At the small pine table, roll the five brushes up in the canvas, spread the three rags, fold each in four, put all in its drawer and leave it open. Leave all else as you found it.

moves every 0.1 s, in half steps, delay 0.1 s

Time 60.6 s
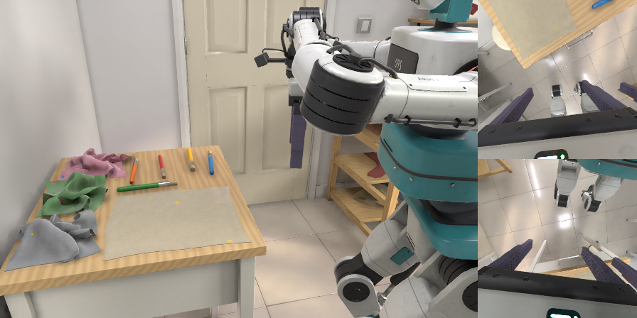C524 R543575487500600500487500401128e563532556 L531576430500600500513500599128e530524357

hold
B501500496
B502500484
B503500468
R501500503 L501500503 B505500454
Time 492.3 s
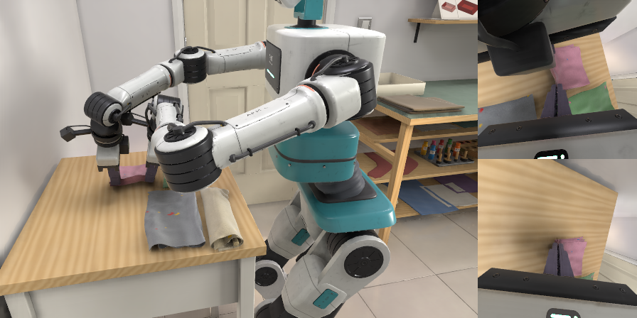C524 R414611463484589543484455588003e465538495 L436611467468586539492456589003e479551369

R500490500 L499490502
R501490498500500500503 L500490500500500500503
R501484498496500500500 L501482498496498500500e491480506
R500476496489500498503 L500476496489496498503
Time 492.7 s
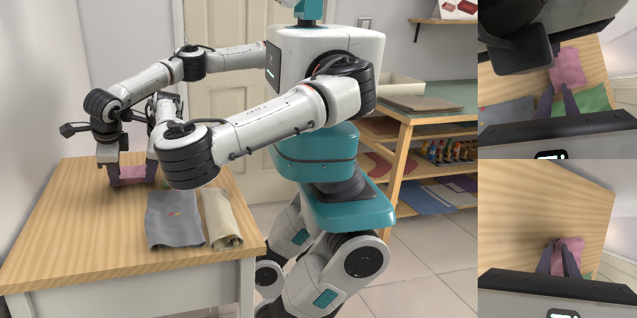C524 R414609462484589543483455588023e465537496 L436609467468586539492457590023e479550369

R499470497483500497500 L502472497486496496500
R503472499481498496503 L502472497483496494503
R507476504484498495500 L507476504483496494500
R514480511485500493503 L514480511484496495503
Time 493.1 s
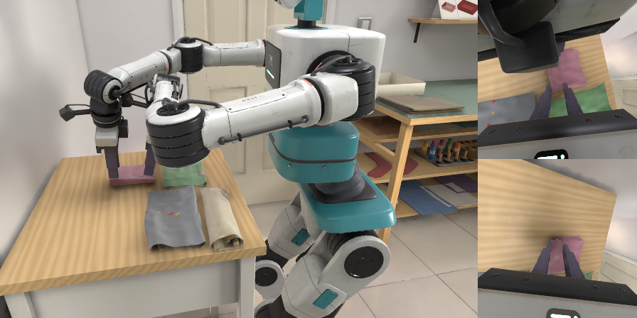C524 R414603462486594531482466592029e462533504 L436603467469591528488467594029e475544374

R524482519484500492500 L526482518484496495500
R533482527484500492503 L537482527485496493503
R541484537485500491500 L547484535485496491500
R548486541486500489503 L556484539486498489500
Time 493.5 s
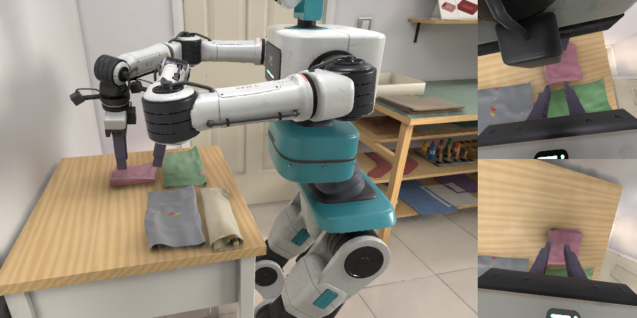C524 R420598467490598520480479596035e460530519 L443599472473595516484479596035e471539384

R553486544486500489500 L558484542486498489500e489476575
R556488546486502489500 L560486543486498489505e493476573
R555490545488502488500 L560488543487498490500
R550490542488502488504 L558490540489498491500
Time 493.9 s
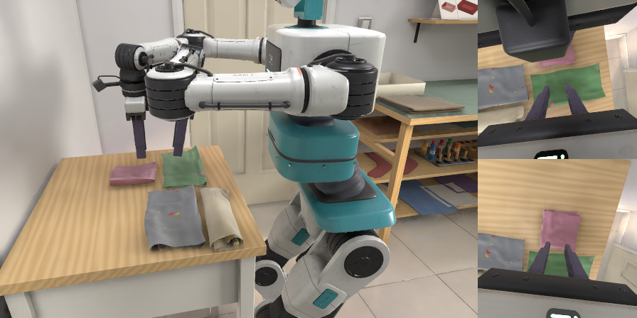C524 R432595477497600509479491597038e461530538 L456595481481598505481491598040e469534400

R544492536490500489500 L551492536491500492500
R540494531494500491500 L542494530492500493500
R529496522497502493500 L531494521494500494500
R517498515498502496500 L519496514498500496504
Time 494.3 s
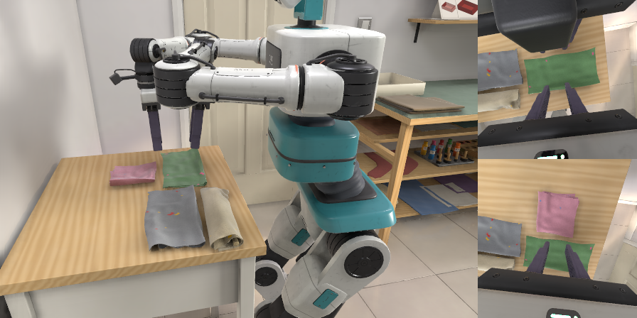C524 R441594484503600502479499598042e465531552 L467594488486599498480499598040e470532414

R508500507499500497500 L508500507499500497500
L503500502
hold
L500500500500500500497
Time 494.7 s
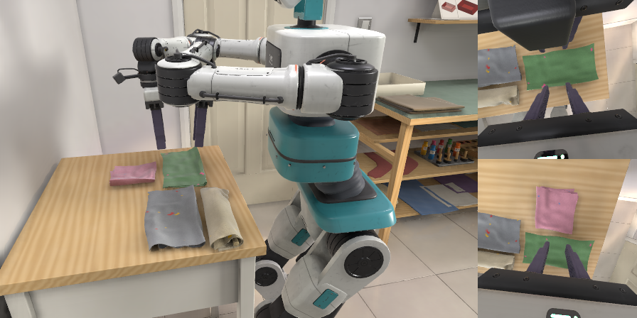C524 R442593486505600501480500598042e467532555 L468593490488599497480500598044e470532417

hold
hold
L500500500500500500507
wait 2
R502510504 L498512503
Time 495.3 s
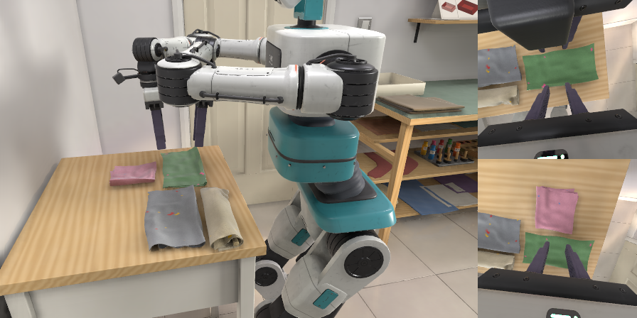C524 R442593486505600501480500598042e467532554 L468593490488599497480500598041e470532417

R504524505 L497524505
R505540508 L495538509
R506548509 L492548509
R508550510 L494550510
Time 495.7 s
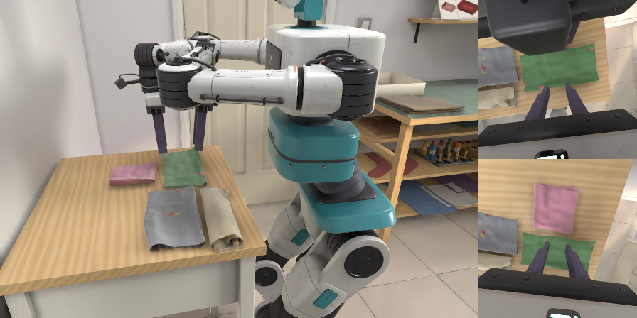C524 R443598487505600501480500598042e467534556 L468598491488599497480500598041e470535418

R506544509 L496544507
R505534503 L498534503
R504526500 L499526502
R503520499 L500520500
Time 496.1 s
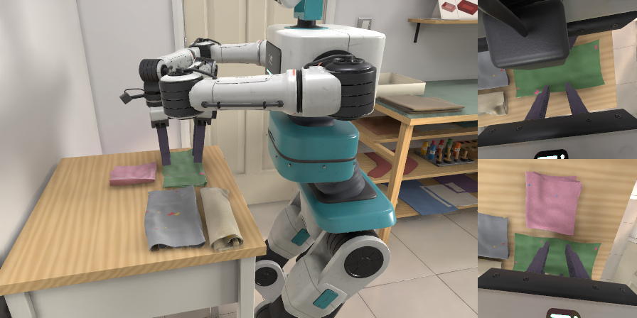C524 R444607488505600501480500598042e468539557 L467607492488599497480501598041e471540419

R500518500 L500516500e500502500
R500516500 L500516500e500500500
R500516500 L500514500
R500514500 L500512500
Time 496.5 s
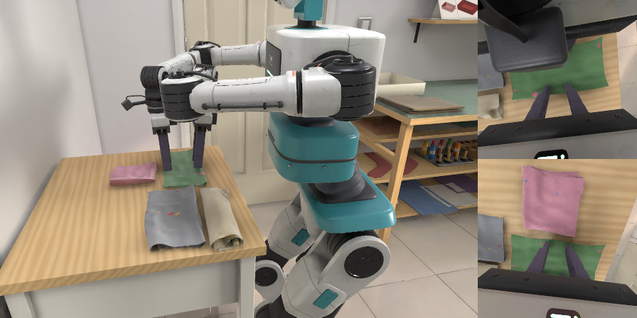C524 R445612488505600501480500598042e468541557 L467612492488599497480500598041e471541419

R500510500 L500510500
L500506500
hold
R500506500498500499495 L500504500500500500496
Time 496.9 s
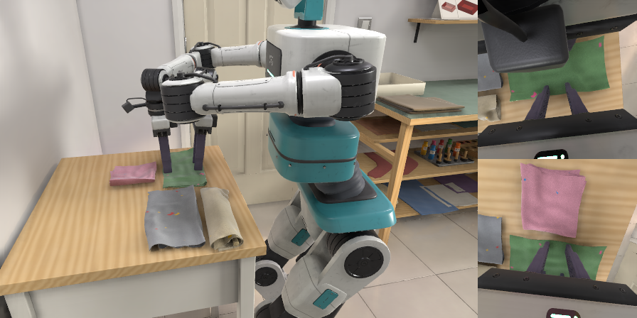C524 R445614488505600501480500598042e468542557 L467614492488599497480500598041e471542419

hold
L500504500500500500496
hold
hold
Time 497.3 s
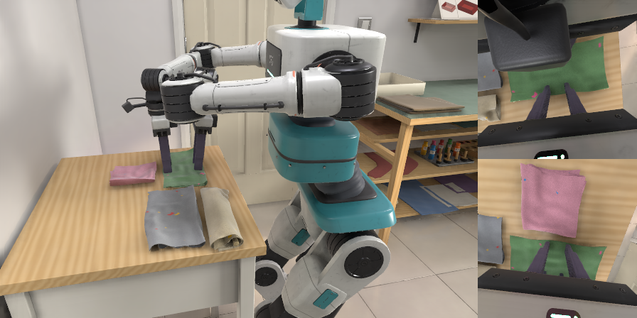C524 R445614488505600501480500598040e469542558 L467614493488599498480500598037e471542419

hold
R502506501501500498495 L500504500500500500494
hold
hold
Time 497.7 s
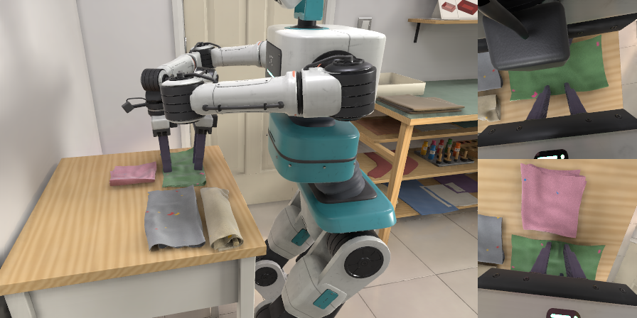C524 R445614488505600501480500598032e468542557 L467614493488599498480500598037e471542419

hold
hold
hold
R501506503500500500495 L498504499500500500496
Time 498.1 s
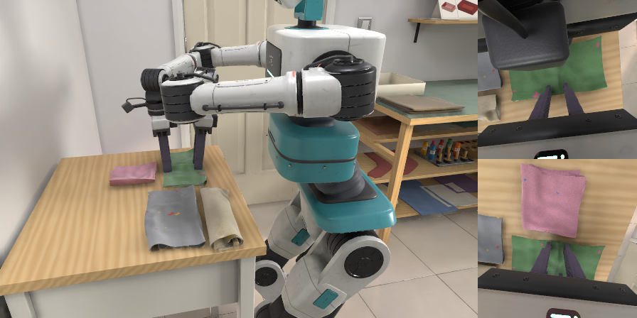C524 R445614488505600501480500598032e468542557 L467614493488599498480500598032e471542419

hold
hold
hold
hold
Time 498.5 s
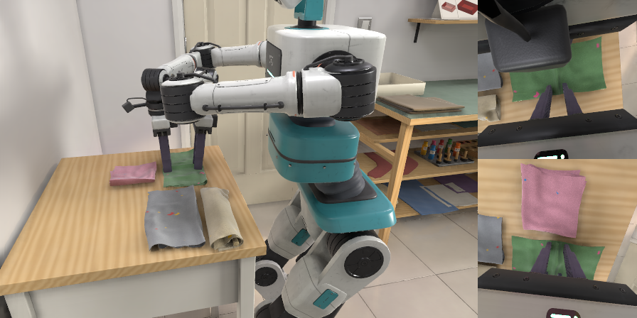C524 R445614488504600501480500598027e469542558 L467614492488599498480500598028e471542419

hold
R500506500501500498495 L500504500500500500494
hold
hold
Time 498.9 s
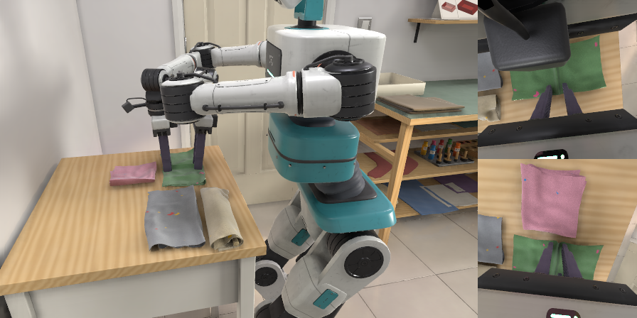C524 R445614488505600501480500598023e468542557 L467614492488599498480500598028e471542419

hold
R502506501500500500495 L500504500500500500496
hold
hold
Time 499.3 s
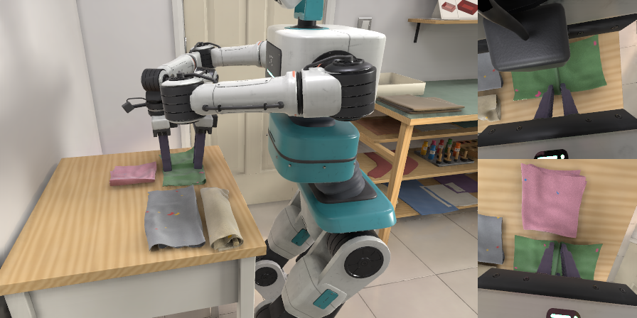C524 R445614488504600501480500598018e468542557 L467614492488599498480500598019e471542419

R501506503499500497495 L500504500500500500494
hold
hold
hold
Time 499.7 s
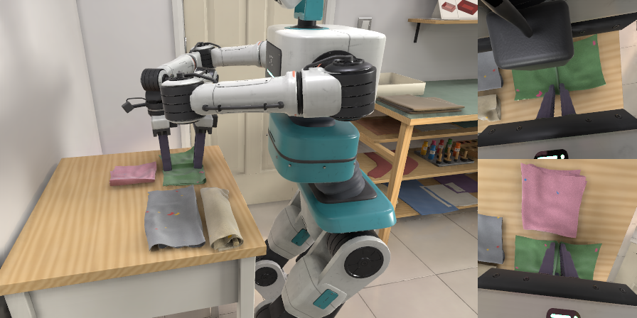C524 R445614488505600500480501598013e469542558 L467614492488599498480500598013e471542419

R501506503500500500496 L499504502501500498496
hold
L500504500500500500500
hold
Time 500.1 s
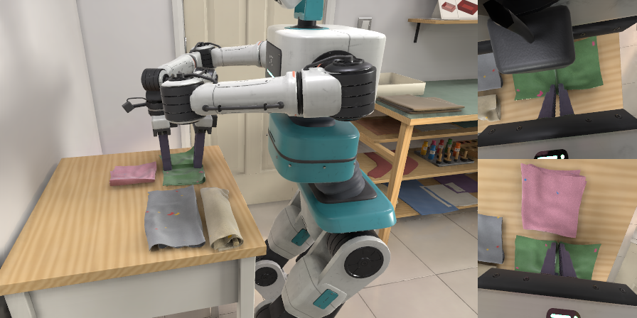C524 R445614488504600500479501598009e469542558 L467614492488599498480500598009e471542419

R500506500501500498497 L500504500500500500497
hold
R502506501501500498504
hold
R500506500500500500495
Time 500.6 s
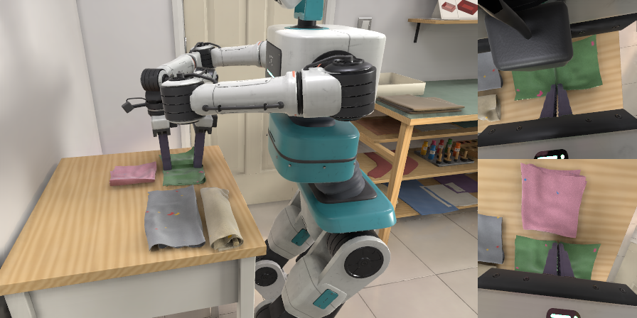C524 R445614488505600501479500598003e469542557 L467614492488599498480500598005e471542419

L500504500500500500490
hold
hold
hold
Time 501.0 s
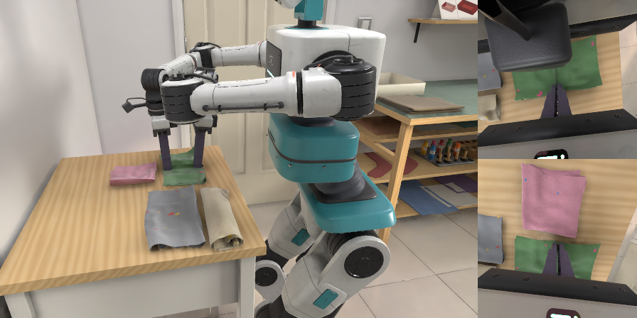C524 R445614488505600501479500598004e469542557 L467614492488599498480500598003e471542419

R501506503
hold
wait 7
R501500503 L500496500
R499492502 L500490500
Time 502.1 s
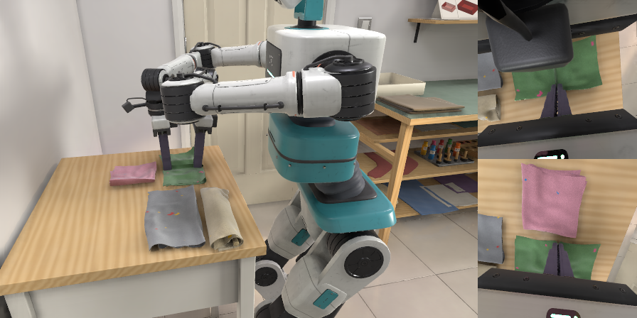C524 R445614488505600500479500598002e469542558 L467614492488599498480500598003e471542419

R500478500503500499500 L500478500502498501500
R500468500503498499500 L500470500
R500464500502498501500 L500464500
R500462500502498501500 L500462500503498499500
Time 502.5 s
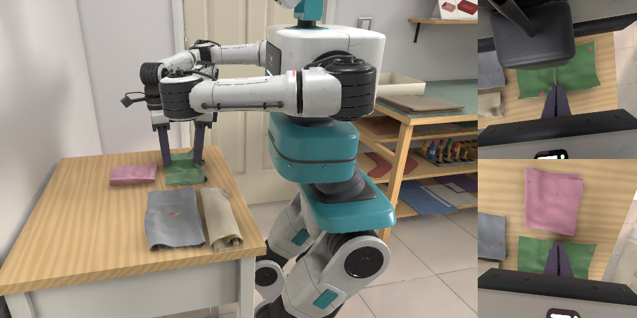C524 R445609488505600502479499598002e468540557 L467609492487599498479499598002e471540418

R500460500 L500462500
R500460500503500499500e495474492 L500462500503500499500
R499458502504500500500e494468491 L501458503502502501500
R499456502506500501500e497472493 L501456503503500502500
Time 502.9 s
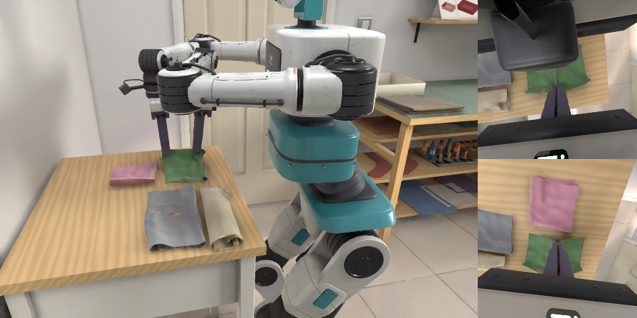C524 R445600488504600504478497598002e468535557 L467599493488599501479497598002e470536417

R500456504506500501500 L500456504506500501500
R500456504506500501500 L499458506507502500500
R498462503506500501500 L499462506506502501500
R499468506509498501500 L498466508508500502500
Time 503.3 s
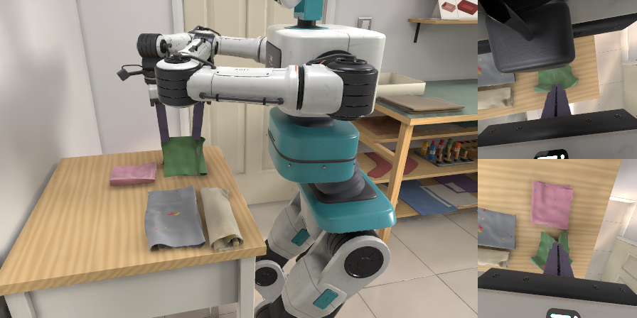C524 R445590489503600508478493597002e467529555 L467590494487599505480492598002e470532416

R496472519517498503500e496466484 L495472520515502502500
R492476533525500506500e498448480 L492476533523502505500
R489480545529500506500e501442479 L489480545531504507500
R488482554534498506500e505436477 L491482553533504508500
